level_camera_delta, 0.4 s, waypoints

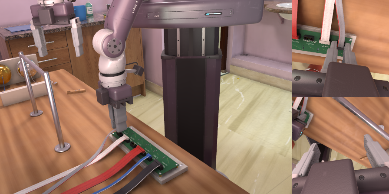R -239 183 722, 0 100 0, -99 0 17, 94. L -97 377 651, 0 100 0, -57 0 82, 16. Camera 431, -3 42 91, 100 6 0

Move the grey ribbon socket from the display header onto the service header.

R500500500500500500500 L498502500501499500484
